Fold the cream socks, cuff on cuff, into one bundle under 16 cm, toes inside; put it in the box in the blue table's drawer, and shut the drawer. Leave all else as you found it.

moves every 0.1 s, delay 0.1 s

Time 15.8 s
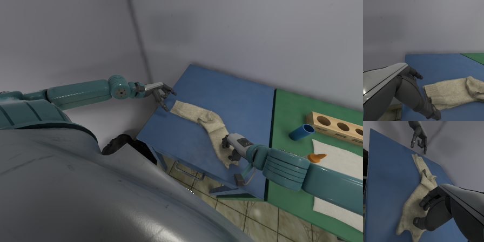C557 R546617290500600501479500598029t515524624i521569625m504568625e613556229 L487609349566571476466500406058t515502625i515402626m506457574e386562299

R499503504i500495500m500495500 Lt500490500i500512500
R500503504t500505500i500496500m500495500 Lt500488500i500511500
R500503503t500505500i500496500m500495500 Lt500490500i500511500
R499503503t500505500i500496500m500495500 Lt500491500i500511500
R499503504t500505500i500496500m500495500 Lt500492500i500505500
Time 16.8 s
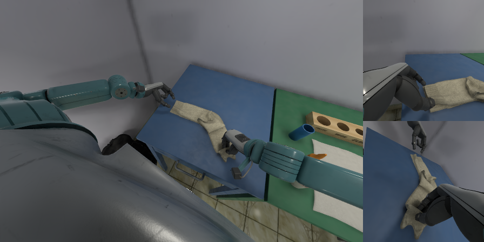C557 R545617294500600500479500598005t515535625i521555625m504554625e612556232 L487609349566571476466500406024t515481625i516427625m506457574e386562299

R499498503499499500500t500505500i500496500m500495500 Li500498500m500500501
R498491505499497500500t500501500i500495500m500495500 Lt500501500m500500501
R496482509499496500500t501505499m500498499
R494474512498495499500t501511496i500492497m500496497 L500500500500500499500
R490469519497494499500t501517495i499489496m501495497
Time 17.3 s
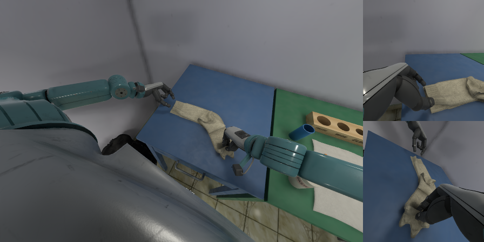C557 R544613296500600499476501597000t515536625i521551626m504549626e612553234 L487609349566571476466500406022t515479624i516427625m506456574e386562299

R487468526496492499500t501518494m501494497
R485472532496491498500
R483478536496492498500
R481491539497492499500
R480503541497491499500
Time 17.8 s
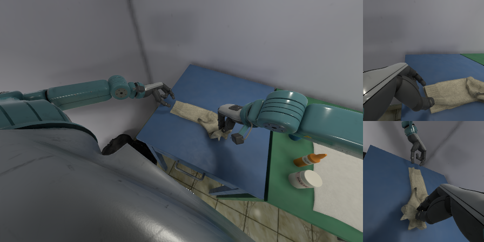C557 R538599310504600493463508592000t515537625i521550625m504548625e604541248 L487609349567571476466500406022t515479624i516427625m506456574e386562299

R481514540497491498500
R482520537497492498500
R486523529497493499500
R490524522498494499500
R494521515499496499500e480517508
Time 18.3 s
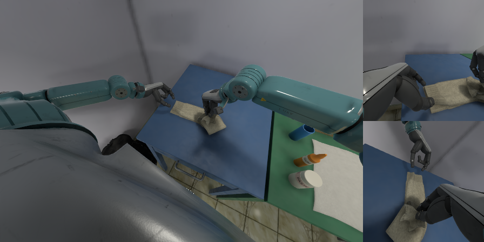C557 R528605329508599487450515585000t515537625i521550625m504548625e586544262 L487609349567571476466500406022t515479624i516427625m506456574e386562299

R496516510499497499500e486519503
R498509505
R499504502
hold
hold
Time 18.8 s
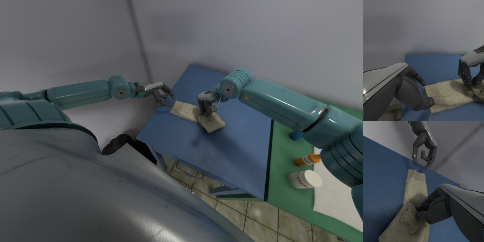C557 R526612333510598485446518582000t515537625i521550625m504548625e579550265 L487609349567571476466500406022t515479624i516427625m506456574e386562299

hold
R501499500t501511496i500496498m500501499
R500498500t500499498i500510501m500511500
R500496500t500489499i500517500m500520501
R500489500500501500500t500488499i499515499m500516500
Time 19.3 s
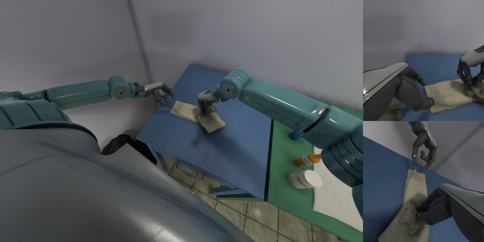C557 R526611333510598485446517582006t515535624i521555627m504557625e580550265 L487609349567571476466500406022t515479624i516427625m506456574e386562299

R501480499500503500500t500488500i500515498m500512500
R507470495500505500500t500495500i500508499
R515465490500507500500 L501501500
R526469482500508500500 L507506500
R535477475500508500500 L513512499500501500500
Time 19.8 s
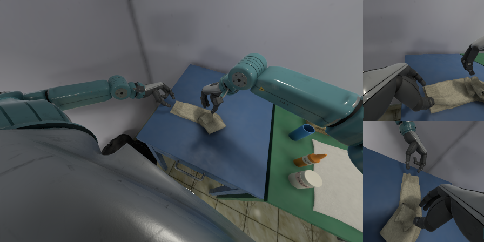C557 R530599330508599485453517586029t515525624i521569625m504569625e585544263 L487609349567571476466500406022t515479624i516427625m506456574e386563299

R538482473500507500500 L515516499
R535484474499507500500 L513517500500501501500
R527487480499505500500 L507516500
R519492486499503500500 L502513500
R510496493500502500500 L500508500
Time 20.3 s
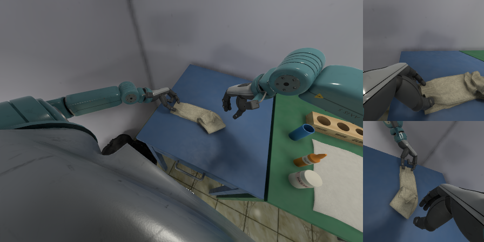C557 R547590318507599484463517591029t515525624i521569625m504569625e602538251 L493617349566571475464500407022t515479624i516427625m506456574e391571301

hold
hold
R500500501499500500500 L500503499i499499501
Lt498500500
hold
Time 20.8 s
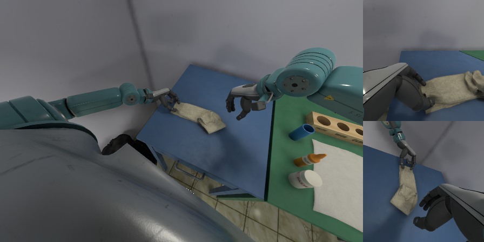C557 R549589317506598484464517592029t515525624i521569625m504569625e604537249 L493617349566571475464501407022t516479624i516428625m506456574e392572300

Li499499500
Li498498500
hold
Lt498500500
hold
R502499499 Lt499497500i500504500
R509495494501503500500 Lt499496500i500505500
R518490488502507500500 Lt500496500i500505500
R526485481503510500500 Lt500496500i500506500
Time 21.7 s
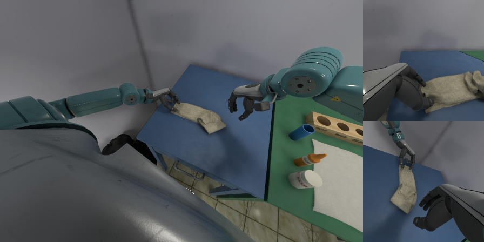C557 R552587314506599485469516594029t515525624i521569625m504569625e607536245 L493617349566571475464501407018t516477624i515431626m506457574e392572300

R531482477503511500500 Lt499496500i500506500
R533481475503512501500 Lt499496500i500506500
R534482475503512501500 Lt499496500i500506500
R535486475503512500500 Lt499496500i500507500
R536490474503513500500 Lt499496500i500507499
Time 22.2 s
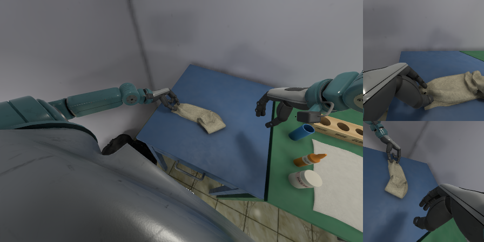C557 R567579303502599490487510599029t515525624i521569625m504569625e616533230 L493617349566571475464501407011t516472624i516437626m506457574e392572300

R536494473503513500500 Lt499496500i500508499
R537497473503512500500 Lt499495500i501507500
R537499473502512500500 L499503499t499495500
R537499473502512500500 Lt499494499i501507499
R536499473503512500500 Lt499494500i501508498
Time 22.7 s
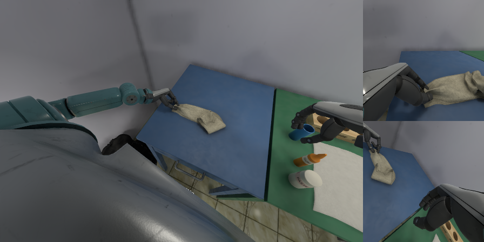C557 R588576287500600496512504599029t515525624i521569625m504569625e623533202 L493617349566571475464501407002t517468625i517445627m506457574e392572300

R534499475503511500500 L500501499500501501500t499493500
R527499480502509500500 L502495498501501504500t498497499i500504499
R519499486501507500500 L504488497502502508500t499491497i501510497m500500499
R510500493 L507480497504502511500t500486495i502516494m500500497
L510475496506502513500t501483494i503517493
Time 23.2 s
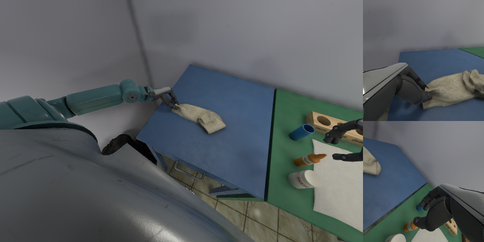C557 R601576278500600500526500597029t515525624i521569625m504569625e622534188 L494614348560576475462500407000t516466625i516448626m506456574e392572301

R500500500500500500500 L515473493507503515500m500500497
L519473491507503517500m500500497
L522474489507503517500m500500497
L524477487507503517500m500500497
L526481486508503517500t500484495m500500497
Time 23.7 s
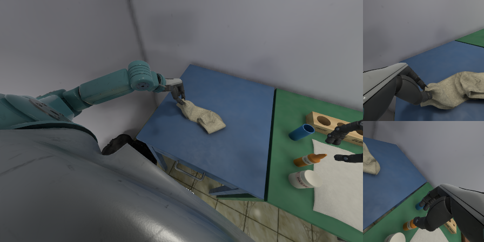C557 R601576278500600500526500597029t515525624i521569625m504569625e622534187 L502601344535592484458500409000t516466625i517448626m506456569e403574312

L528484486508503517500m500500497
L530487485508504517500m500500497
L531491484508504517500m500500497
L532495484508503516500m500499498
L531499483509503516500m500499498
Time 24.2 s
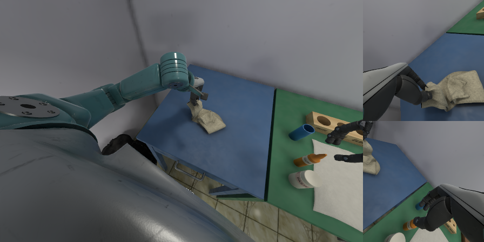C557 R601576278500600500526500597029t515525624i521569625m504569625e622534187 L518595335503600498452500412000t516466625i517448626m506456564e441580327

L531502483509503516500e555480514
L530506483509503516500e549458523
L527510485509503516500e546448521
L524514487509503516500e546454511
L522516488509503515500e546465500
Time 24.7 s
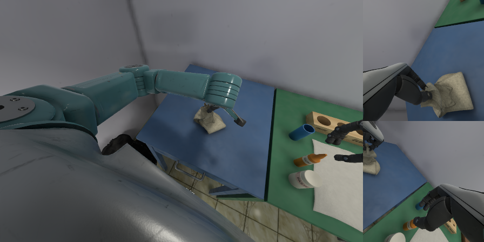C557 R601576278500600500526500597029t515525624i521569625m504569625e622534187 L531598328477596514448500415000t516466625i517448626m506455563e463567334

L519519489509504515500e544475493
L516520491509504515500e540483488
L512519493508503513500e534490485
L508516495507502510500e525495487
L505511497505502507500e517498490
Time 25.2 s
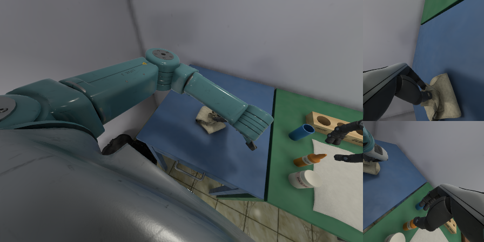C557 R601576278500600500526500597029t515525624i521569625m504569625e622534187 L538607324454583531444500417000t516465625i517448626m506455563e485554330

L502506499
hold
L500501500500500500500
L500500500
Rt500499500i500501500m500501500
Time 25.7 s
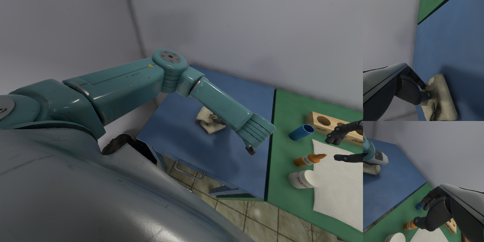C557 R601576278500600500526500597029t515525624i521569625m504569625e622534187 L539609324451580535443500418000t516465625i517448626m506455563e490554327

Rt500493500i500507500m500507500 Lt500488496i502512496m500500501
Rt500488500i500512500m500512500 L500499500t499501499i500496500m500501505e502494501
Rt500483500i500516500m500516500 Lt499515500i499480500m500501509e503491501
Rt500482500i500518500m500518500 L501498499t499518500i499475500m500499508
Rt500481500i500518500m500518500 L502492498499500499500t499518500i499476498m500500506e502487501
Rt500485500i500516500m500518500 L504483497498500497500t500509499i499487498m500501503e502478503
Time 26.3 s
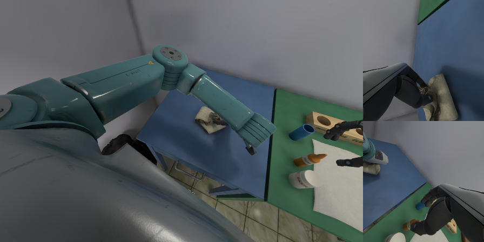C557 R601576278500600500526500597062t515509624i521586625m504585625e622534187 L539608324451580535442500418016t515476625i516434627m506456570e490551327

Rt500487499i500511499m500515500 L498475500496500493500t500503499i499496499m500501502e492470510
Rt500490499 L487472506493500490500e476465519
R500500501i500505499 L473477514491500489500m500500501e457469526
L461487520492500489500e441482527
R495500504500501500500 L454494523492499490500e431493523
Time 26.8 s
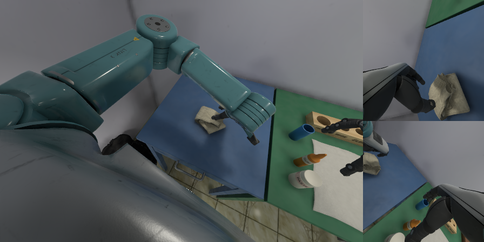C557 R601576278500600500526500597096t515488623i521603625m504606625e622534187 L535597326462588527442500418030t515484624i515422625m506457574e482537335

R487500509500502500500 L453496525493499490500e425497517
R476501516500504500500e502496530 L453496525493500490500e420498509
R467501523500506500500e501495545 L453496525493500490500e416499500
R460501528500507500500e498496556 L452496525493500490500e416500489
R457502530500508500500e493497562 L452496525493500490500
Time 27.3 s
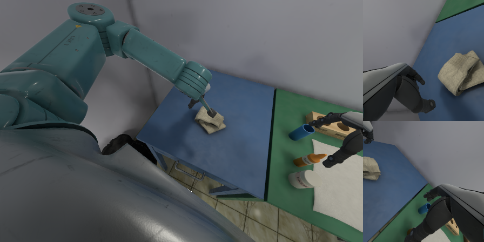C557 R592576285500600500531500595096t515488623i521606624m504606625e623533199 L512595338480597515442501418030t515485624i515422625m506457574e442535342

R457502531500508500500 L453496525493500490500
R457502531500508500500 L454497525493499491500
R457504530500507500500 L461498521494499492500
R457508530500507500500 L471498516495500494500
R458513529501508500500 L482498509497500496500
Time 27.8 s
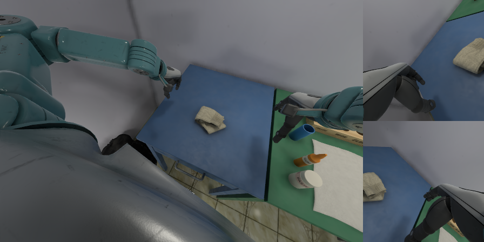C557 R570577301500600500544500590096t515488623i521606624m504606625e616532231 L489593350497600503443500418030t515485624i515422625m506457574e403536327

R459516529501508500500 L492499504
R459517529500507500500
R459518529500507500500
R460518528501508500500
R462517526501507500500
